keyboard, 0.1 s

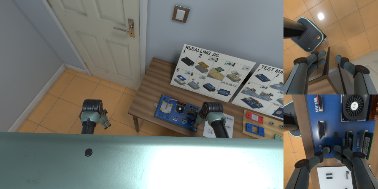R 334 828 212, 0 100 0, 37 0 93, 15, tips 0 -16 145, 12 16 147, -12 16 147. L -225 790 199, -3 100 -3, -62 1 78, 24, tips 0 21 145, 12 -20 147, -12 -20 146. Base. Camera 872, 0 90 44, 100 0 0

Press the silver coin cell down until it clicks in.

R> f3 w1 middle 0 -1 0
